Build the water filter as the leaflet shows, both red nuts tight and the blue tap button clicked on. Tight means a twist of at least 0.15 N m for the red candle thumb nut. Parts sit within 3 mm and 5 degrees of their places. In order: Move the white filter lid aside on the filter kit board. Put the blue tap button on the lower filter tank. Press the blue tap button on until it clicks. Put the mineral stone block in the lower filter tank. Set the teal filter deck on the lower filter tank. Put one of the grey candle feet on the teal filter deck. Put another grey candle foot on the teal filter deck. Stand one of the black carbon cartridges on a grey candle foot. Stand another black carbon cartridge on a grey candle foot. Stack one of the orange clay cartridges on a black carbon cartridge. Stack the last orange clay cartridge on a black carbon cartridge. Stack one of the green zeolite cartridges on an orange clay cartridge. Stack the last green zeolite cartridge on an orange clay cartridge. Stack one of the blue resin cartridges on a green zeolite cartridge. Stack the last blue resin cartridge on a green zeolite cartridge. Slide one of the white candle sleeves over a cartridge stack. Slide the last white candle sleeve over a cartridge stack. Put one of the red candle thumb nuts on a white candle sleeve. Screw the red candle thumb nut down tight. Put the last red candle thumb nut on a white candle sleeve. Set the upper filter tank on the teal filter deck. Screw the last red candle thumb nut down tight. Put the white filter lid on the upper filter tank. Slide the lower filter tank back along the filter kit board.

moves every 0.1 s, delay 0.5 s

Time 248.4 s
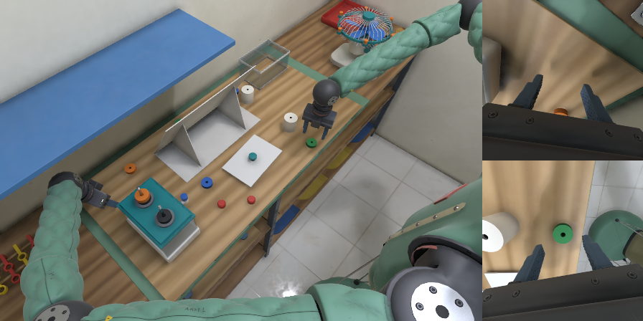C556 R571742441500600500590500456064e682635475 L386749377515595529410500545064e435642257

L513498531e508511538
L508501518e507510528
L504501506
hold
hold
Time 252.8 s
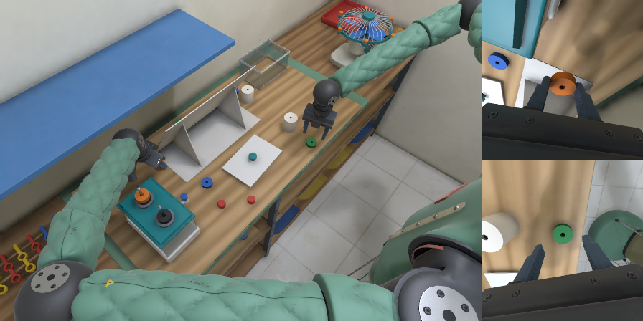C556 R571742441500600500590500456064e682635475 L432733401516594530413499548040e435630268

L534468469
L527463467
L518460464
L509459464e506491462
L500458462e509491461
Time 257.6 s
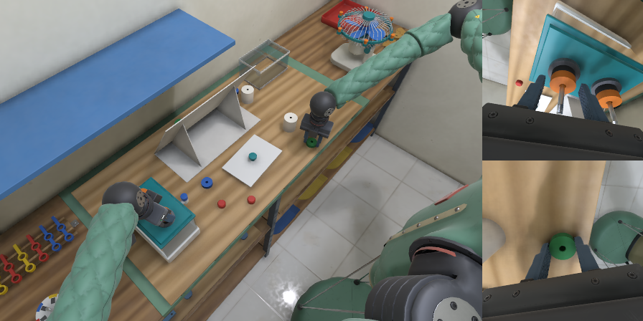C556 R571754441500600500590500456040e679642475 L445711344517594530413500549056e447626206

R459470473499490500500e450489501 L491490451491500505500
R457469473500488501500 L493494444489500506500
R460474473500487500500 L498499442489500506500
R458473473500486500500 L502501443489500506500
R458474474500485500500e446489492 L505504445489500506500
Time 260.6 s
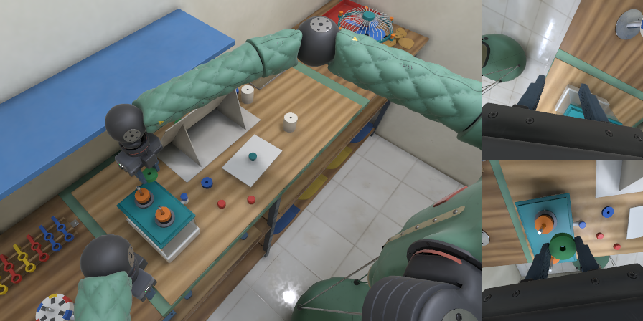C556 R435692363500600499559500581040e552622419 L442699291500600500413500549056e473641168

hold
hold
hold
hold
R501503500
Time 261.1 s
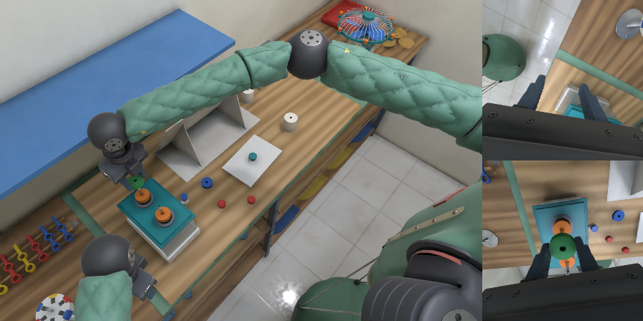C556 R428693360500600500559500581040e545625409 L442699291500600500413500549056e473641168

R500508500
R501511500
R501512500
R502513500
R502515499
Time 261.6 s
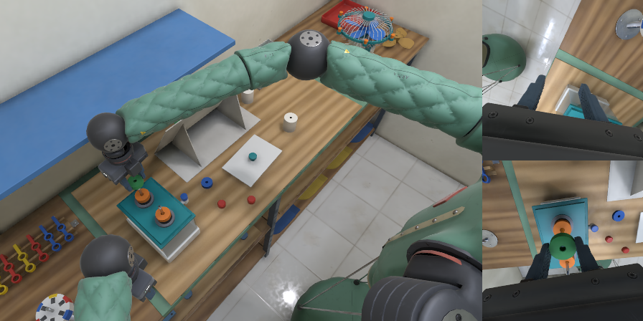C556 R427694360500600500559500581040e545625409 L442699291500600500413500549056e473641168

R502518499
R502521500
R502518500
R502510500500500500517
hold
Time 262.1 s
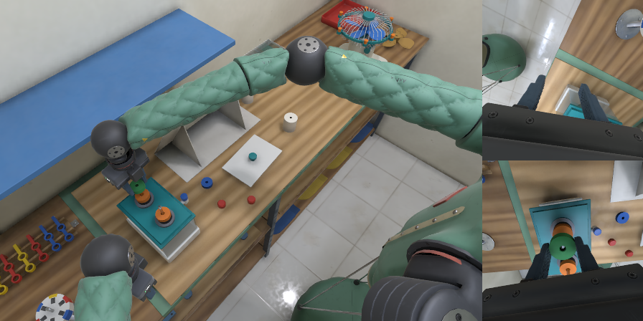C556 R427701360500600500559500581040e544628408 L442699291500600500413500549056e473641168

hold
hold
hold
hold
R501492500
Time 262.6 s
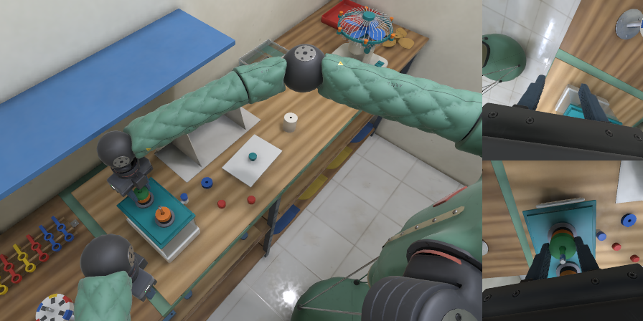C556 R427710360500600500559500581040e544634408 L442699291500600500413500549056e473641168

R502483500500500500503
R503470501
R507461503
R518459511
R531463519e518478525
R540471526500502500500
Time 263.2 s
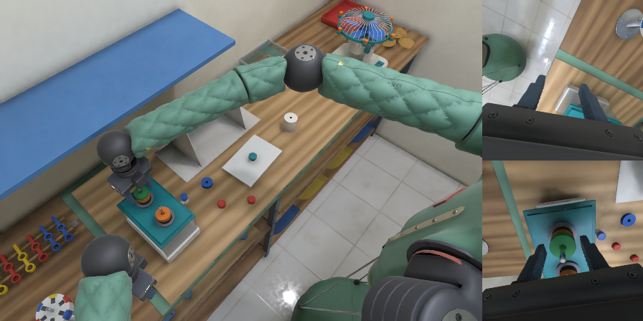C556 R427708360500600500559500581057e544633407 L442699291500600500413500549056e473641168

R546478529
R548485530500503500500
R548487530500503500500
R549488530499503499500
R550489530499503499500
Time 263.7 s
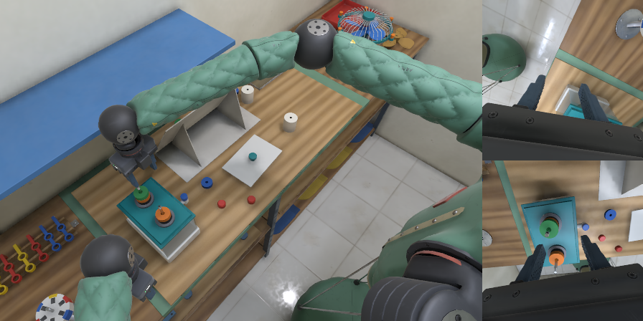C556 R436690365500600500559500581060e550622416 L442699291500600500413500549056e473641168

R550489529500504499500
R551487530500504500500
R550485528500504500500e540491527
R549484528500504499500
R549481527500504499500
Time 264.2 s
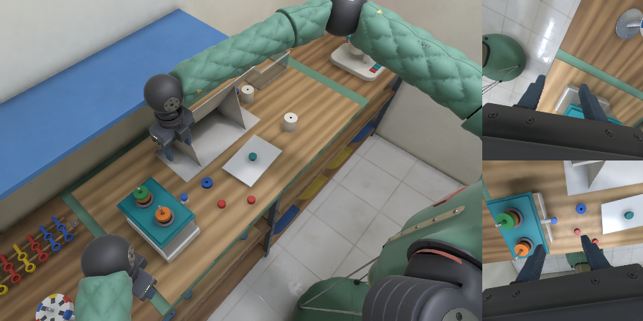C556 R460683381500600500563501578060e570615439 L442699291500600500413500549056e473641168

R548480526500504499500
R547477526500504499500
R547474527500504500500e543489516
R544473528500504500500e543488514
R541473532499505499500e542491512
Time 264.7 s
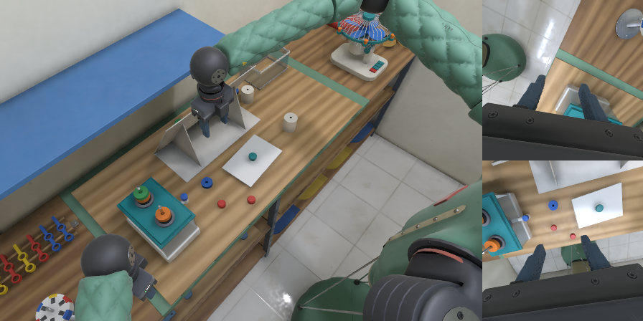C556 R485676396500600500568500573060e594609456 L442699291500600500413500549056e473641168

R536476537499505499500e539495510
R533480544500504500500e539497509
R526486549500504500500
R519493553500504500500
R511502555500504499500
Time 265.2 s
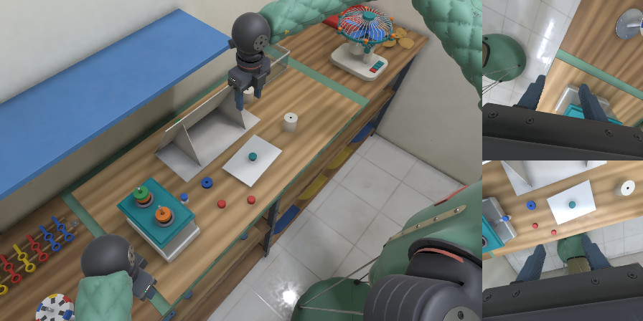C556 R508664410499600500573500568060e620603466 L442699291500600500413500549056e473641168

R505507555501504499500
R500512556501504500500e504511503
R498516553500504500500e499511502
R497519552500504500500
R496521551501503500500
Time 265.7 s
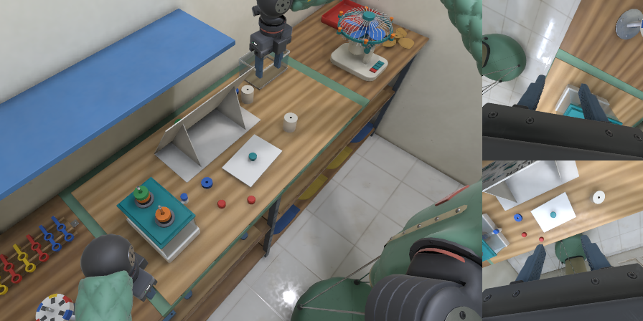C556 R521657435500600499578501562060e642602471 L442699291500600500413500549056e473641168

R495523552501503501500
R494526549501503501500
R493528547501503501500
R492531545500503500500e480517499
R492533545
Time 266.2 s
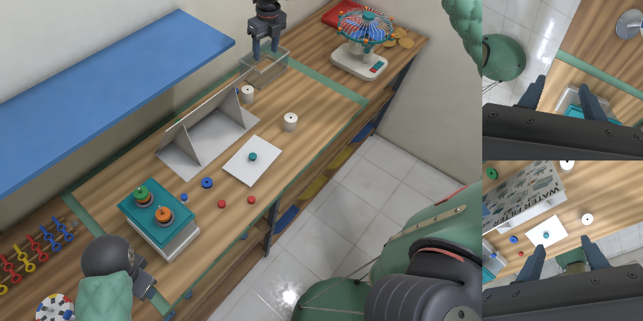C556 R520665463501600499583500556060e647607473 L442699291500600500413500549056e473642168

R492535542501501500500
R492539539
R492541536
R493544531
R494548527
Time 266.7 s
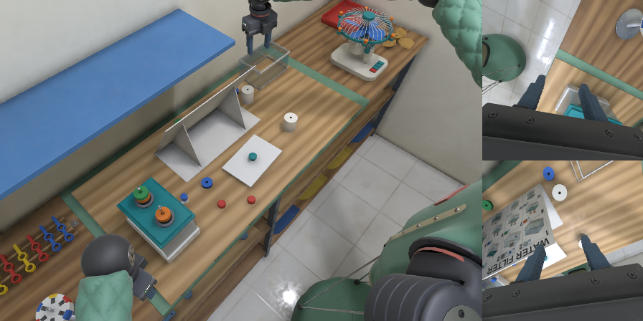C556 R516681489500600499586500552060e643616474 L442699291500600500413500549056e473642168

R496549519
R497545512
R499534506e480521495
R500521502e485513495 Le494494505
R501508500
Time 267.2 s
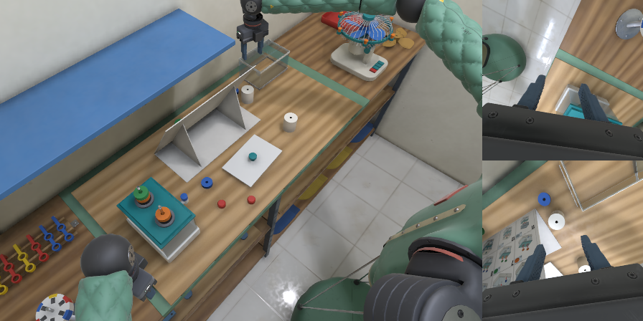C556 R511703508501600499586500551060e633627473 L442699291500600500413500549056e473642168

hold
hold
R501499500
R501499500
R503499500 B501500501
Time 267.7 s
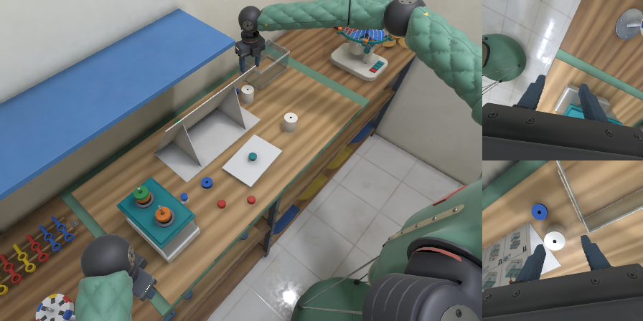C556 R510721513501600500586500551060e628638472 L442699291500600500413500549056e474642167

R506498500500501500500 L502498501 B501499502
R509498500 L502498502500501500500 B502498504
R512499499500501501500 L503498503 B504497506
R514499499500502501500 L502498504500502500500 B505496507
R515499500 L502499505500502500500 B506496509
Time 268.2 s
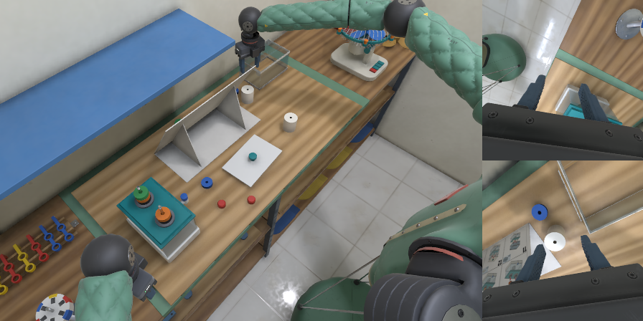C556 R510722513500600500586500551060e627638472 L442699291500600500413500549056e473641168

R518499500500502500500 L502499505500502500500 B507495510
R520498499500502500500 L502499505500502500500 B507494512
R524498500500503500500 L502498506500503500500 B508494513
R525498500500503500500 L504497507500503501500 B509494514
R527499500500503500500 L503498507500503501500 B511492516
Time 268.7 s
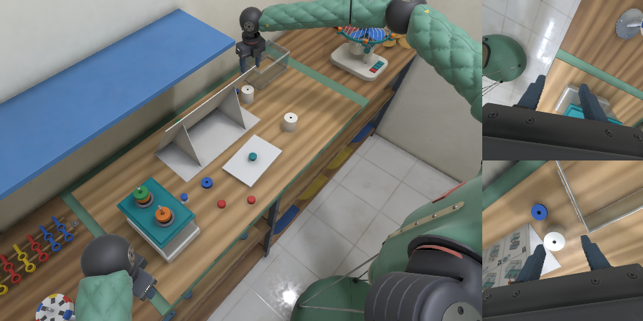C556 R511721513500600500586500551060e629638475 L442699291500600500413500549056e474641168

R528500499499503500500 L502499509500503500500 B511492517
R531499500499504500500 L502499510500504500500 B512491518
R532499500500504500500 L503498509500504500500 B512491519
R533498499500504500500 L504498509500504500500 B513491520
R534498499500504500500e524496503 L503498509500504500500 B513491520
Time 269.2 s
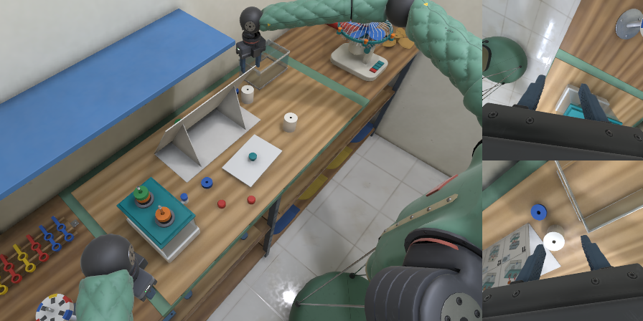C556 R510721513500600500586500551060e631637483 L442699291500600500413500549056e477639169

R535498500500504500500 L502498509500504500500e486492513 B514490521
R536498500500504500500 L503498510500504500500 B514489522
R537501500499505499500 L503499511500505500500 B514490522
R536497500499505500500 L503496512500505500500 B514490522
R536499499500504500500e526498502 L503498511500504500500 B514490521
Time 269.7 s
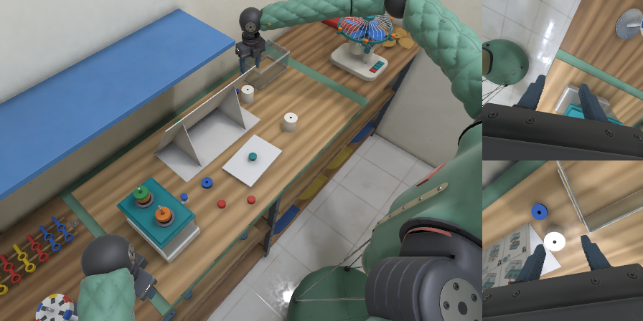C556 R510722513500600500586500551060e633636493 L442699291500600500413500549056e480636170

R537499499500504500500e527498502 L503499510500504500500 B514489521
R536498500500504500500e524497502 L504499510500504500500 B514490522
R536500500500504500500e525501501 L504499510500504500500 B514490522
R534497499500504500500 L502497510500504501500 B514490521
R533500500499504500500 L502498510500504500500 B513491519
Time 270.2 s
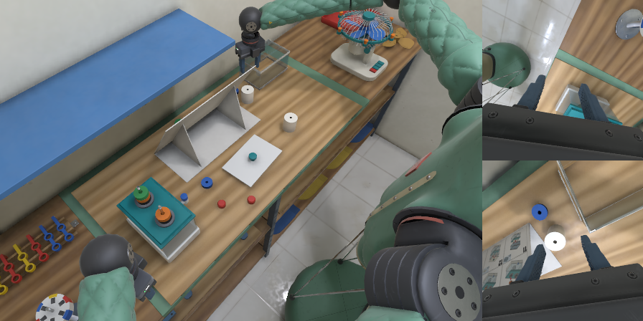C556 R510721513500600500586500551060e633635505 L442699291500600500413500549056e484634171

R532500500499504500500 L503499510500504500500 B512491519
R531498500500504500500 L503498509500504500500 B512491519
R529498499500503500500 L503499508500504500500 B511492518
R528499500500503500500 L503499507500503500500 B511492516
R525499500500503499500 L502499507500503500500 B510493515
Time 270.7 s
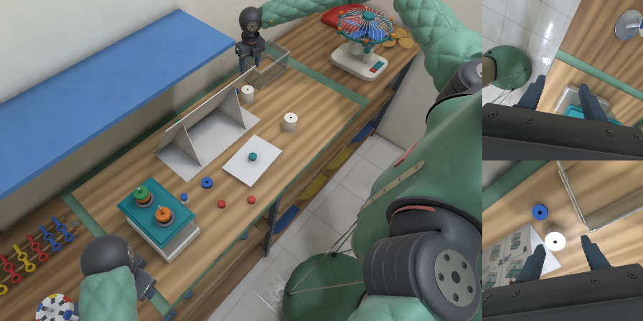C556 R510721513500600500586500551060e633633516 L442699291500600500413500548056e488631173

R523499500500503499500 L502498507 B509493514
R520499499500503500500 L501499506500502500500 B508494513
R519498499 L502498504500502500500 B508494511
R517498500500502500500 L502498504500502500500 B507495510
R514499500e505499500 L501499503500502501500 B505496508
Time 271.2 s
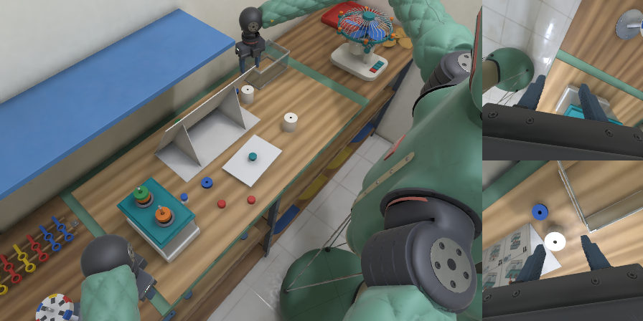C556 R510721513500600500586500551060e632634524 L442699291500600500413500549056e491629175

R511499500500501500500e502498500 L501499503 B504497507
R508498499500501500500 L502499501501501500500 B503498505
R506499499
R503499499 L501499500
hold
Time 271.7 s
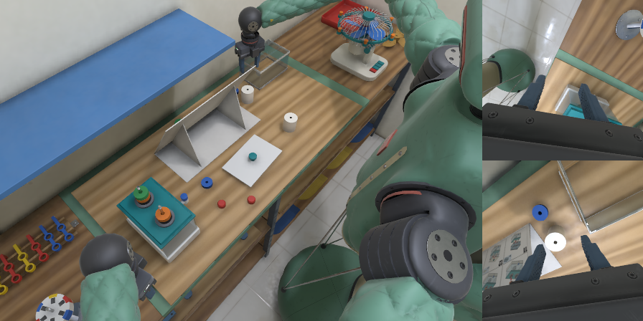C556 R509721513500600500586500551060e631634529 L442699291500600500412500548056e493628176

hold
R501499500
hold
hold
hold
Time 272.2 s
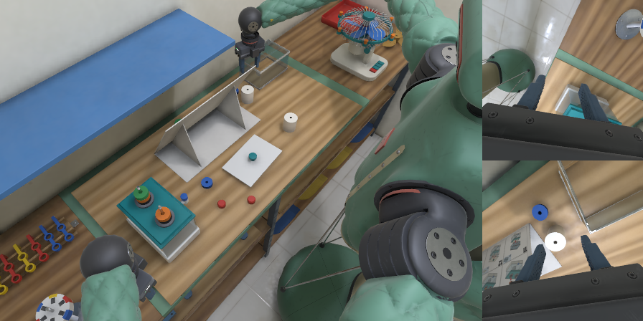C556 R510721513500600500586500551060e631633531 L442699291500600500412500548056e495628176

hold
Re496509500 Le494499504
Re498513500
Re498513500
Le494497505
Re495505500
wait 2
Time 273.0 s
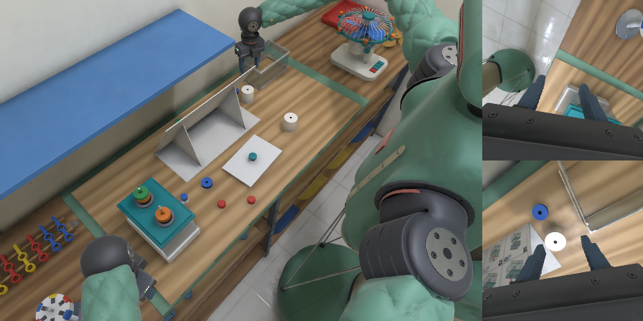C556 R510721513500600500586500551060e631634531 L442699291500600500412500548056e494628176

hold
hold
R495497498
R488497495
R476501490
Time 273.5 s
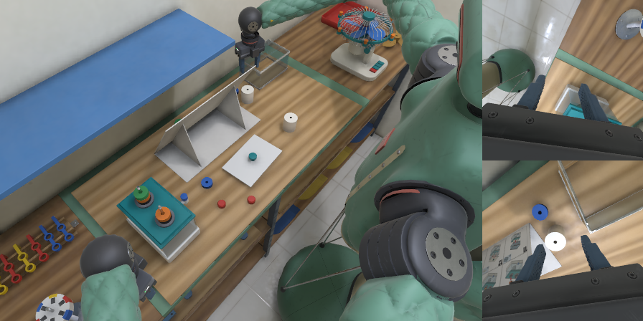C556 R510722513500600500586500551060e632638531 L442699291500600500412500548056e494628176

R466507487
R458512485
R455517483
R456521484
R461522486e451510492
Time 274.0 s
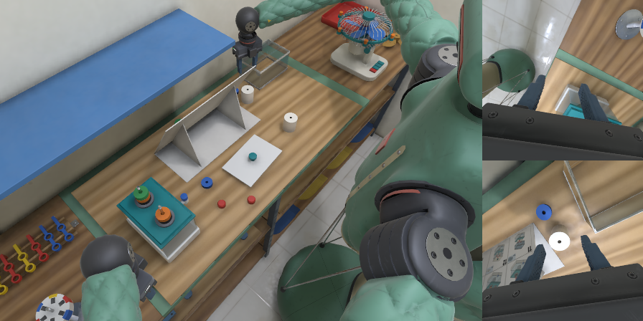C556 R506721512500600500586500551060e629638531 L442699291500600500412500548056e494628176

R466524485
R471524484
R474520482
R474515479
R475509478
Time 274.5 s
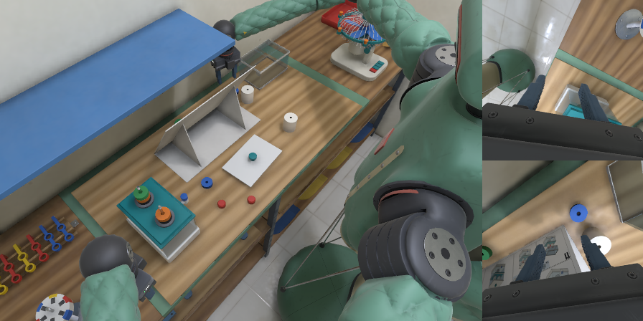C556 R484730504501600500586500551060e607643529 L441699291500600500412500548056e494628176

R476506479
R477504479
R477502479
R478501480
R478501481
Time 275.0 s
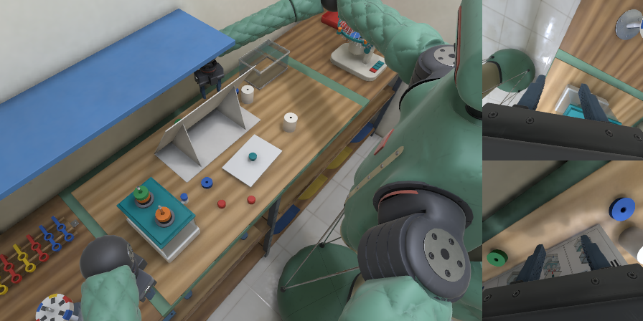C556 R468741494501600500586500551060e587648525 L442699290500600500412500548056e495629176

R478502480e470503485
R478502480
R478501480
R478502480
R478503480
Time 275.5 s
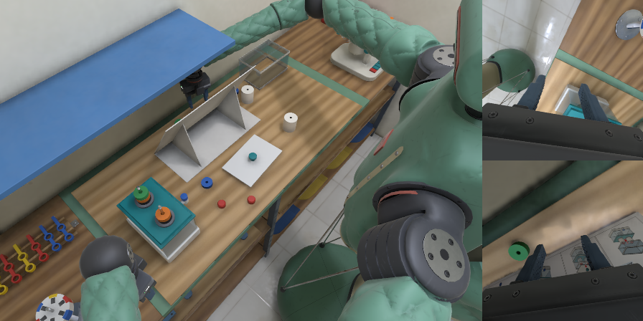C556 R455743483501600500586500551060e573651519 L442699290500600500412500548056e495629176

R480504482
R484505485
R489506490
R496504495
hold
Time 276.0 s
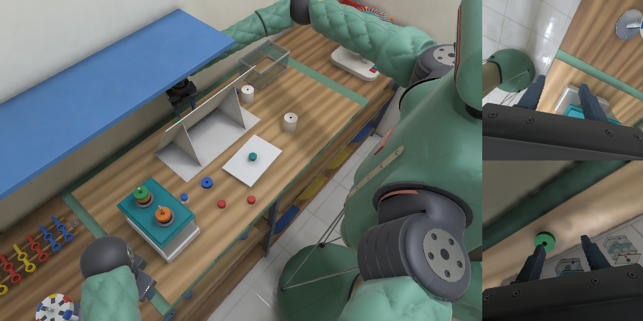C556 R443745473501600500586500551060e559653512 L442699290500600500412500548056e495628176

hold
R502502501
R502507502
R502512502
R501514501
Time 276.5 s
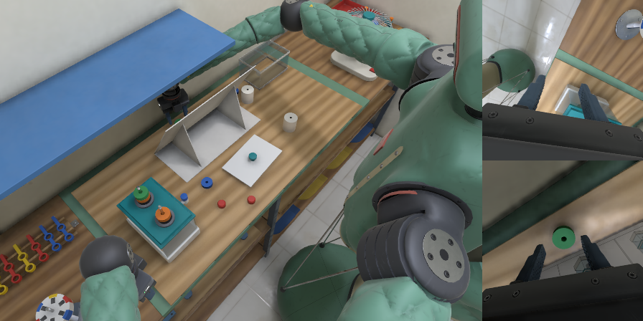C556 R436748467500600500586500551060e551655506 L442699290500600500412500548056e495628176

R501512500500500501500
R502508501
R502503501
hold
hold
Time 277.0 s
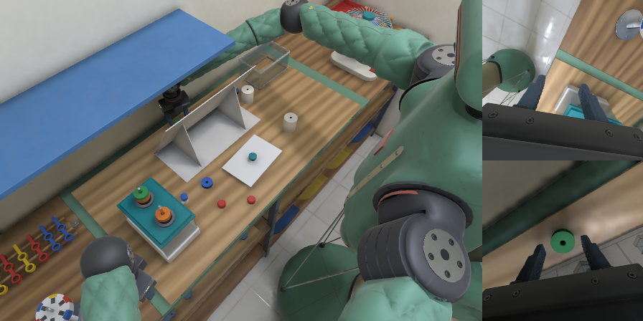C556 R436752467500600500586500551060e551657506 L442699290500600500412500548056e495628176

R501499501500500500471
hold
hold
R502499500
hold
hold
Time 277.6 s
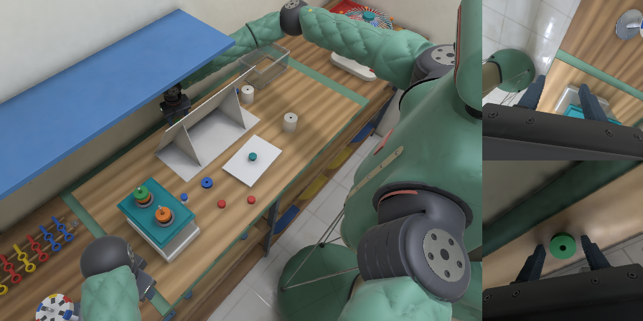C556 R436755467500600500586500551060e551659506 L442699290500600500412500548056e495628176

hold
hold
hold
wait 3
R501500500
hold
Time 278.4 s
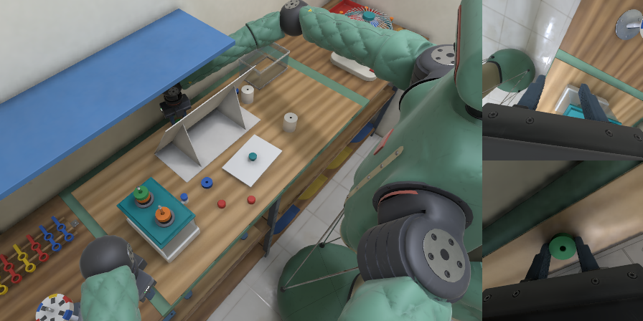C556 R436755467500600500586500551040e551659506 L442699290500600500412500548056e495628176

hold
R501494501
R503488502
R510481507
R517480512
R522482517
R525489520
R527493522
R526495522
R525495522
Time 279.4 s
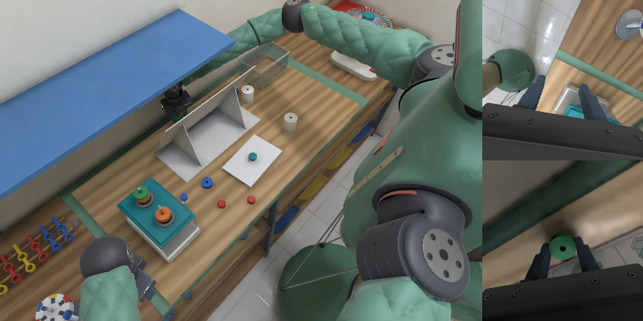C556 R439751469500600500586500551040e553657507 L441699290500600500412500548056e495628176

R526495523e520495510
R525494522
R525492522
R526490523
R527488524
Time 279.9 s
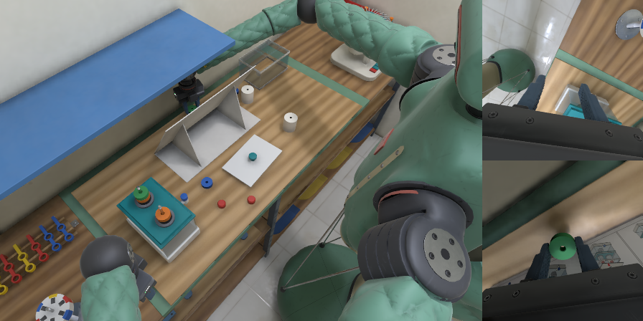C556 R451746480499600500586500551040e566654515 L442699290500600500412500548056e495628176

R530485525
R530482525
R532478524
R534476524
R537473523e534486508
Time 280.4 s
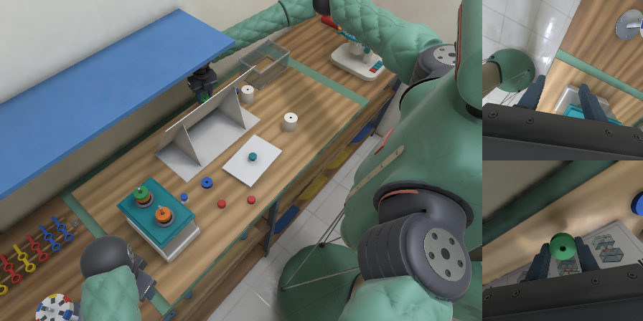C556 R464743492499600500586500551040e580650522 L442699290500600501412500548056e495628176

R540471521
R543471519
R545473517
R544478512
R541482507
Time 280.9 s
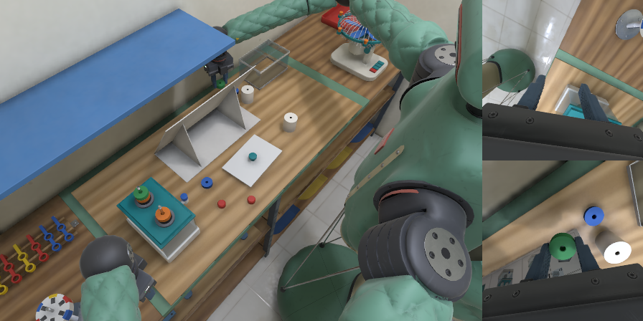C556 R480732504499600500586501551040e599645528 L442699290500600500412500548056e495628176

R532487503
R521492500
R509496499
R503498500
hold
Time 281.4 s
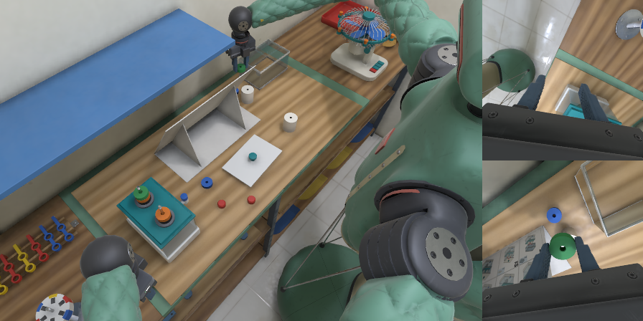C556 R503719513499600500586501551040e623639531 L442699290500600500412500548056e495628176

hold
hold
hold
R501498499
R501498499
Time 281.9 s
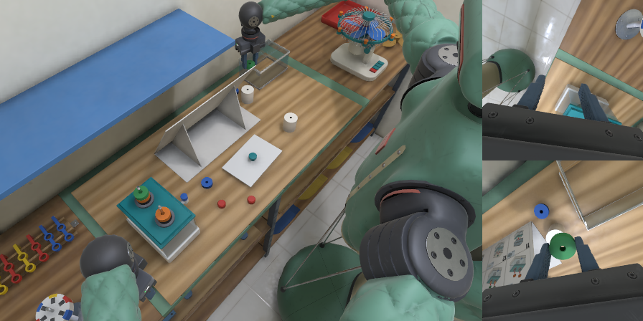C556 R510717513500600500586500551040e633637531 L442699291500600500412500548056e494628176

hold
hold
hold
R500499500 B499501499
R498499501 L501499500 B498502498
R496498502 L501499501500499500500 B497504497
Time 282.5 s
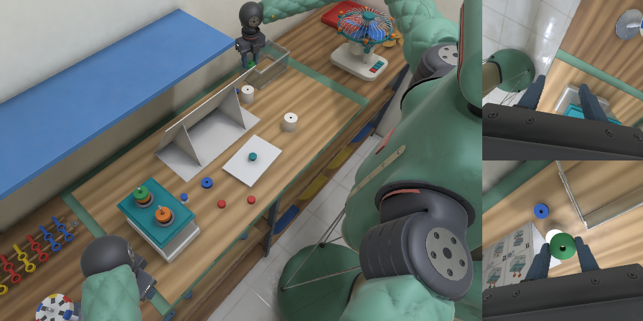C556 R510717513500600500586500551040e633637531 L442699291500600500412500548056e494628176

R494498503500499500500 B496505496
R493498503 L500498501500499500500 B495506495
R492498503500499500500 B495507494
R490498504500498500500e484497501 L501499502500499500500 B494508494
R488499506 L501499502500498500500 B493510493
R488498507501498500500 L501499503 B492511492
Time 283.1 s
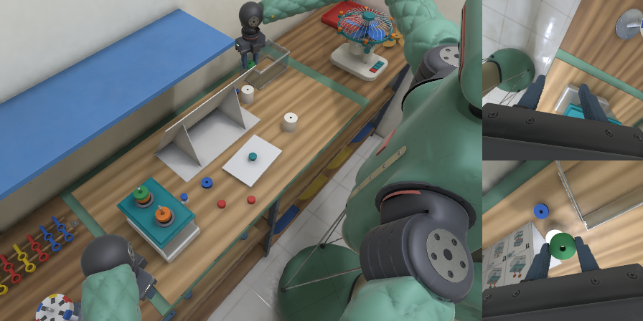C556 R510717513500600500586500551040e634637530 L442699291500600500412500548056e494628176

R487498507 L501498502500498500500 B491511491
R486498506500498501500 L501499502 B491511491
R486499507500498501500 L501499503500498500500 B490512491
R485499508500498500500 L500499504501498500500 B490513490
R484499508500498500500 L500498504501498501500 B490514489
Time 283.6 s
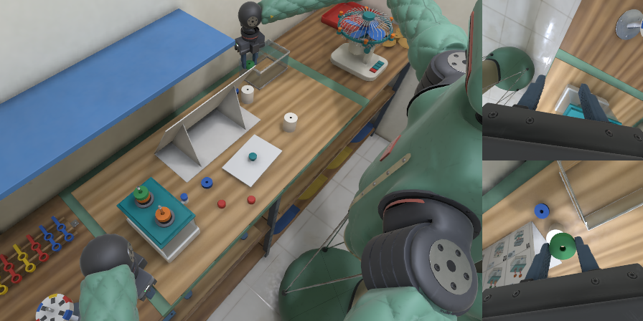C556 R509717513500600499586500551040e633637525 L442699291500600500412500548056e490628174

R484498508500498500500 L500499503500498501500 B490514489
R484498508501498500500 L500499503500498500500 B489514489
R484498508501498500500 L501499502500498500500 B489513490
R485499509500498501500 L501498503500498500500 B490513490
R485499508500498501500 L501498504500498500500 B490513490
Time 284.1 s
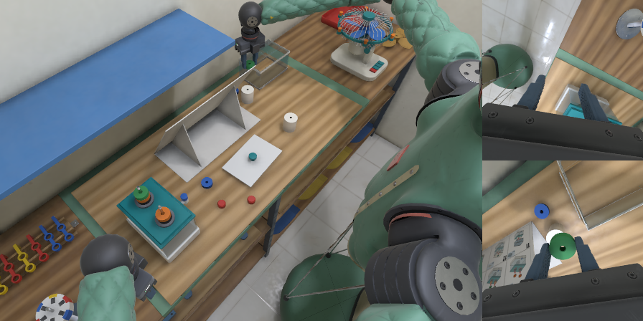C556 R510717513500600500586500551040e634637516 L442699291500600501412500548056e485627172

R484499509500498500500 L500499505500498500500 B490513489
R485498508500498500500 L501499503500498500500 B490513490
R486498507500498500500e478500499 L501499502500498500500 B491512491
R488499506e479499499 L501498502500498500500 B491511491
R488498506501498500500 L501498502500498500500 B492510492
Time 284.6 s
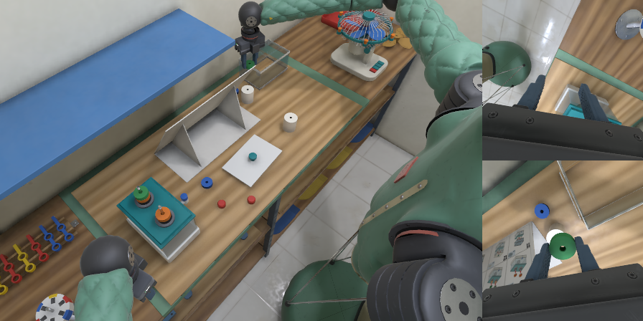C556 R510716513499600500586501551040e635638507 L442699291500600501412499548056e479626170

R490499506 L501498502 B493509493
R491498505500499500500 L501499502500499500500 B494508494
R492499505500499501500 L501499503500499500500 B494507494
R494499504500499501500 L501499502500499500500 B495506495
R496499503500499500500 L502498501 B496505496
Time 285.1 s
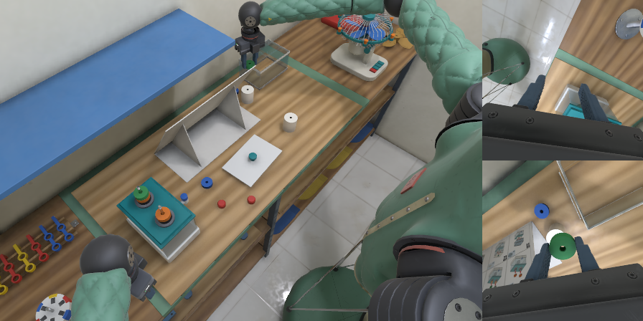C556 R510717513500600500586500551040e634638498 L442699291500600500412500548056e473625169

R497498502 L502498501 B497504497
B498503498
R500499501 L501498500500499500500
L501498500
R501499500
